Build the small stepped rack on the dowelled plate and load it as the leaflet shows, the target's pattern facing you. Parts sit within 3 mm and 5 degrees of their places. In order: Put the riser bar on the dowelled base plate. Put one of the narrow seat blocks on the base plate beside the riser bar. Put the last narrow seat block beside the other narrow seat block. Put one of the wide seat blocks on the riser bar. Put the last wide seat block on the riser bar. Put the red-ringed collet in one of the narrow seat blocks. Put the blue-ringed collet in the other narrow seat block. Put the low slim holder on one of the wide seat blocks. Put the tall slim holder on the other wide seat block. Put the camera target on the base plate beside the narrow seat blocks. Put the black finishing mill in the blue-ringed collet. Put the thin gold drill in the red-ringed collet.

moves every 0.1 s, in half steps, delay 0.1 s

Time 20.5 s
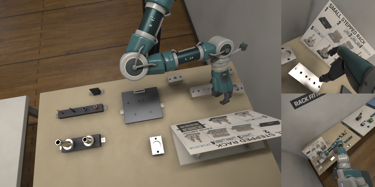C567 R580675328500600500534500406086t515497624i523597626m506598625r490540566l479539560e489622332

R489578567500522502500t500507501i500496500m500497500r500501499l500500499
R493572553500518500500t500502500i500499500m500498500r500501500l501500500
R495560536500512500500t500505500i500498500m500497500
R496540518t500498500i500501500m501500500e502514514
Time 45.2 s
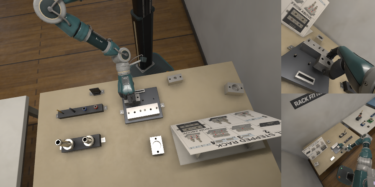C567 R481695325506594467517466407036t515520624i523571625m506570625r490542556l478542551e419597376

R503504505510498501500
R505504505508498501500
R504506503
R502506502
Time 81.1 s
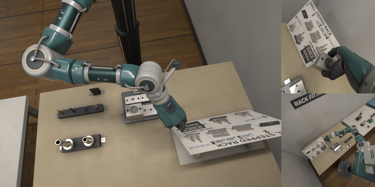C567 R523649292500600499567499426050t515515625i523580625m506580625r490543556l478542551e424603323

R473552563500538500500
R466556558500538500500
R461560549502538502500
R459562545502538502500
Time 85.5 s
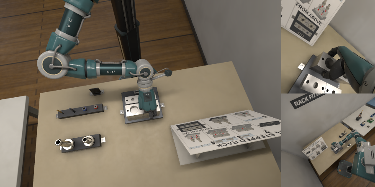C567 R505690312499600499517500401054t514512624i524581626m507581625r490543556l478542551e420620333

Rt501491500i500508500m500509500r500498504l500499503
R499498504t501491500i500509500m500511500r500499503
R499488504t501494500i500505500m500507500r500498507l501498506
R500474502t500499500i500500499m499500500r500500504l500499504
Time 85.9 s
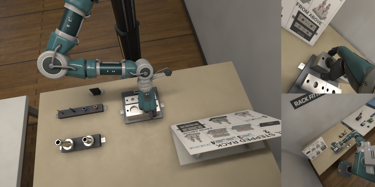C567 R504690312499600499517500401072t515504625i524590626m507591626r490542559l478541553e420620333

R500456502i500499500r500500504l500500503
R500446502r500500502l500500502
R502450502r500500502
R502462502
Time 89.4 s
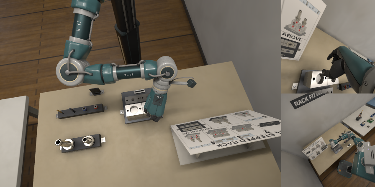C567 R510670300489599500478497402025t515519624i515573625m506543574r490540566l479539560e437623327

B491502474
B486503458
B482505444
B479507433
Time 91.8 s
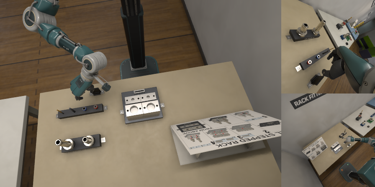C567 R427679323488599511419497441025t515519624i515574625m506543574r490540566l478539560e389626389

R533558464505530509500
R531548478503520506500
R519532493
R508516501
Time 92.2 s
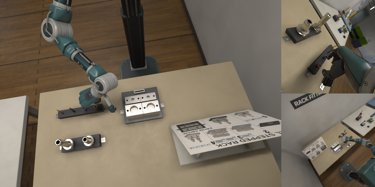C567 R432691316486598517410495457025t515519624i515574625m506543574r490540566l478539560e405632381

R502506502498500500500
hold
hold
R502498502
hold
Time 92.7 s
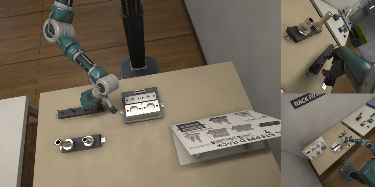C567 R432692316486598517410495458025t515519624i515574625m506543574r490540566l478539560e407633381

hold
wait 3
R501506504t500505500i500496500
R501516504
R501530504t500505500i500496500e506504501
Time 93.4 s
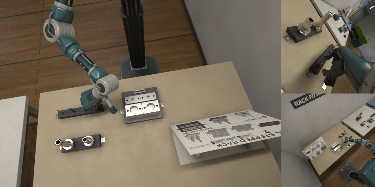C567 R432693316486598516410495458022t515521624i515573625m506543574r490540566l478539560e407633381

R499538504t500504500i500496500e508504499
R499534504t500504500i500496500
R501524504t500504500i500495500
R502512502t500504500i500495500
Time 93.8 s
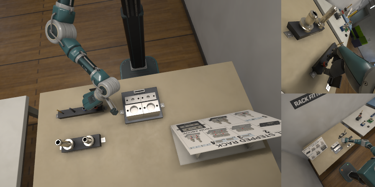C567 R432700317486598517410495458014t515526624i515568625m506543574r490540566l478539560e409634381

R502504502t500504500i500495500
Rt500504500i500495500
Rt499504500i500495500
Rt499500500i500499500
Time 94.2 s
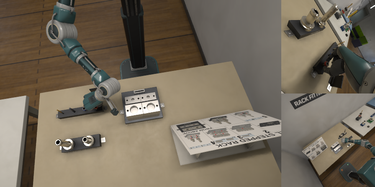C567 R432701317486598517410495458008t515530624i515563626m506543574r490540566l478539560e409635382

Rt500505498i501494498m500500499r500500499l500500499
Rt502511497i502489496m500500497r500500497l501500497
Rt502514495i502486495
Ri502488496m500500497r500500497l501501497
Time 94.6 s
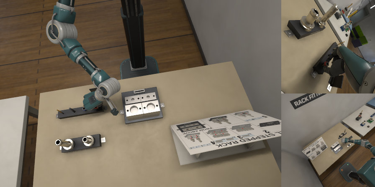C567 R432701317486598517410494458006t515531624i516561625m506544572r490540564l479539558e409635382

Rt501514496i502487496m500500497r500500497e497490492
Rm500500497r500500497l500500498e491474479
Rm500500497r500500497l500500498e488460470
R502496500e489454466
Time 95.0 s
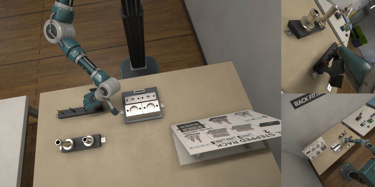C567 R432701317486598516410494457006t515532624i516561625m506544569r490540561l479540555e408633380

Rm500500497r500501497l500501498e491454466
Re495454467
Rt502513496m500500497l500501498e498452467
Rm500500497r499501498l500501498e502450468
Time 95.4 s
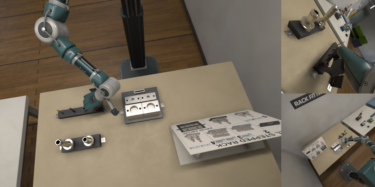C567 R432701317486598516410494458006t515532624i516561625m506544566r490541558l479541553e406624374

R502498502e504452468
Rm500501499r500501499e508452469
Re512452469
Rr500502499e518454470
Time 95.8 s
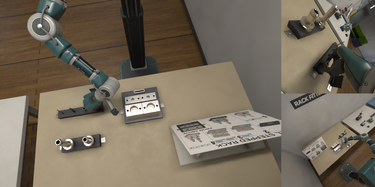C567 R432701317486598516410494458006t516532624i516561625m507544563r490542556l478542551e407614367

Re520454473
Re524452473
Re528452474
hold
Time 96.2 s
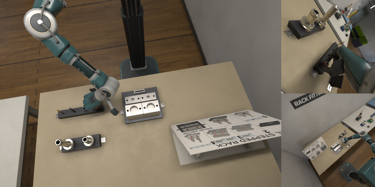C567 R432701317487598516410495458006t516532624i516561625m507545563r490543555l478542551e411605361

Re511486491
hold
hold
hold
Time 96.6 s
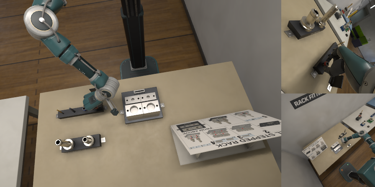C567 R432701317487598517410495458006t516532624i516561625m507545563r490543555l478542551e414600359

R502486502
R502476502
R500462500
R506456503
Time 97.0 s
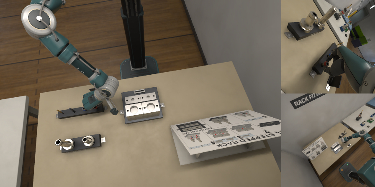C567 R432698317487598517410495458006t516532624i516561625m507545563r490543555l478542551e413599359

R527450506
R557452514e522478487
R586458518e541484483
R604466521e557494482
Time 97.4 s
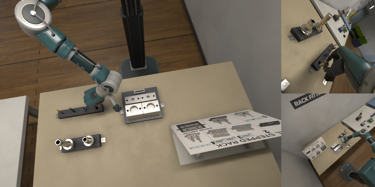C567 R439689318487598516410495458006t516532624i516561625m507545563r490543555l478542551e412594358

R610472521e569502481
R610476521e575504484
R612478524e576506488
R612482526e584510492
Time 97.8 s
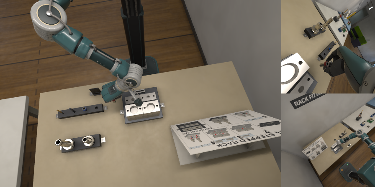C567 R461683322486598516410495458006t516532624i516561625m507545563r490543555l478542551e425593354

R614484524
R612486522
R614490524
R608496523e593518513
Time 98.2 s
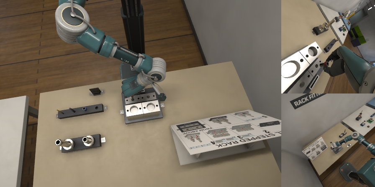C567 R483680326486598517410495458006t516532624i516561625m507545563r490543555l478542551e443596353

R592506519e589518516
R567516513e564526519
R535518509e532532517
R511514506e511526510
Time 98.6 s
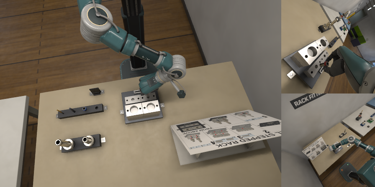C567 R500683329486598517410494458006t516532624i516561625m507545563r490543555l478542551e459600357

hold
R500502502
hold
hold
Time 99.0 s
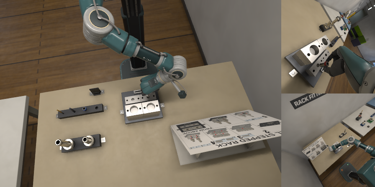C567 R501684329486598517410495458006t516532624i516561625m507545563r490543555l478542551e460603358

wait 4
R500502502
R502506500e501516506
R502508500t503513496e503518506
R502510500e503520508
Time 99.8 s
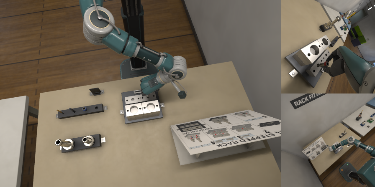C567 R501684329487598516410495458006t516532624i516561625m507545563r490543555l478542551e460604358

R504510501e503518508
R504512501e505520509
R502508500e503516506
R499508504e499516506
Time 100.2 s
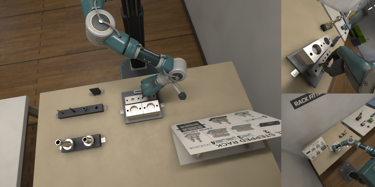C567 R501687329487598517410495458006t517532624i516561625m507545563r490543555l478542551e461608360

R495506505e495516505
R495506505e491516507
R495506503e497514506
R499508504t500513496e501516506
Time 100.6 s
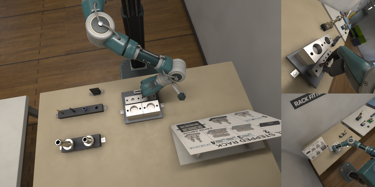C567 R501688329486598517410495458006t517532624i516561625m507545563r490543555l478542551e460611361

R502510502e505516509
R502498502e502498500
hold
hold
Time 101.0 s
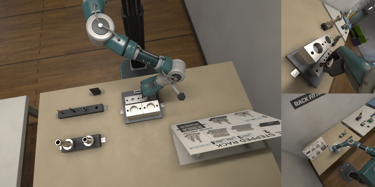C567 R501689329486598517410495458005t516532624i516560625m507545563r490543555l478542551e460613361

hold
hold
hold
R502492502
R502484500
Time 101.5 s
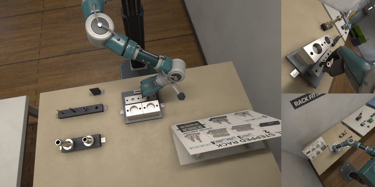C567 R501689329487598517410495458005t516532624i516560625m507545563r490543555l478542551e459612361

R502478500500500502500
R502478500499500504500
R504486503e506502503
hold
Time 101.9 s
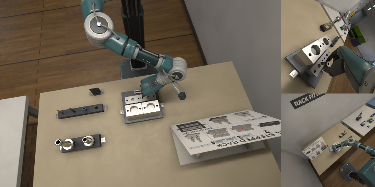C567 R501685329485598516410494458005t516532624i516560625m507545563r490543555l478542551e459610360

hold
hold
hold
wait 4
R502498500505500497500
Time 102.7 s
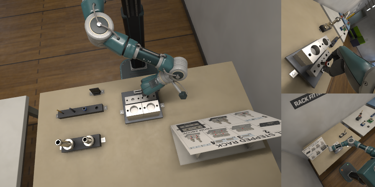C567 R501685329485597516410493458005t516532624i516560625m507545563r490543555l478542551e459611361

R502498498509500491500
R501498496518500486500
R501500496525500483500
R501500494522500485500
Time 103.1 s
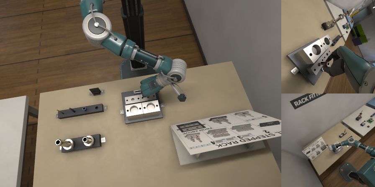C567 R502685328491596525410503457005t516532624i516560625m507545563r490543555l478542551e458611360

R503498496516500488500
hold
R502498502502500498500
hold
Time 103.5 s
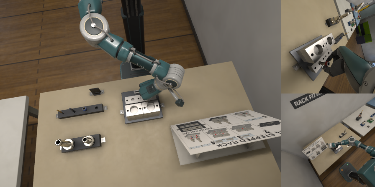C567 R502684328498594534410513458005t516532624i516560625m507545563r490543555l478542551e456611360

hold
hold
hold
hold
R499500504
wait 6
R502500502
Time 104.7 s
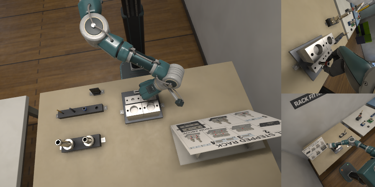C567 R502685328498594534410513458005t516532624i516560625m507545563r490543555l478542551e456611360

R502504500
R502508500
R502508500
R504508503
R504508503
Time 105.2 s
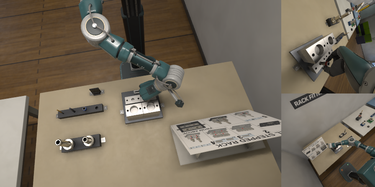C567 R502686327498594535410513458005t516532624i516560625m507545563r490543555l478542551e457611360

R501508504
R499508504
R497508506
R495506507
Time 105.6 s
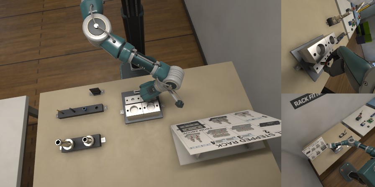C567 R502688328498594534410513458005t516532624i516560625m507545563r490543555l478542551e458612361

R495506505
R499506504
R504508503
R504508503
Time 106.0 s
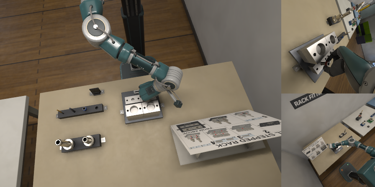C567 R501690328498594534410513458005t516532624i516560625m507545563r490543555l478542551e457613361

R502498502
hold
hold
hold
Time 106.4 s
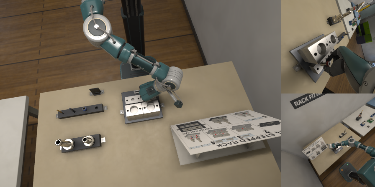C567 R502690328498594534410513458003t516534623i516559625m507545563r490543555l478542551e458613361

hold
hold
R502490502
R502482502498500500500
R504478503
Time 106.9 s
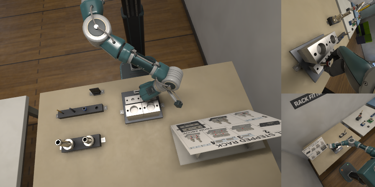C567 R502689328498594534410513458003t516534623i516559625m507545563r490543555l478542551e457613361

R504480503
R504486503
hold
R499498504
